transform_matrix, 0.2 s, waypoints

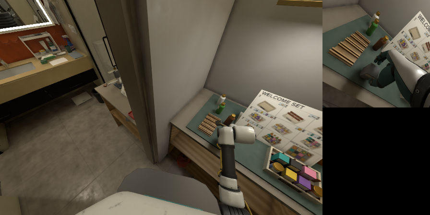R 449 -319 102, 0 0 -100, 90 -44 0, 56, tips 15 11 124, 23 82 125, 6 82 125, -10 40 66, -21 39 60. Base. Camera 68 12 718, 65 13 -75, 20 -98 0
matrix: 0.443 0.896 0.000 0.449 0.896 -0.443 0.003 -0.319 0.003 -0.001 -1.000 0.102; gripper: 0.056; thumb: 0.015 0.011 0.124; index: 0.023 0.082 0.125; middle: 0.006 0.082 0.125; ring: -0.010 0.040 0.066; little: -0.021 0.039 0.060
base: 0.000 0.000 0.000

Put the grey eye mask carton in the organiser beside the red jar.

matrix: 0.443 0.896 0.002 0.449 0.896 -0.443 0.003 -0.319 0.003 0.001 -1.000 0.092; gripper: 0.057; middle: 0.006 0.083 0.125
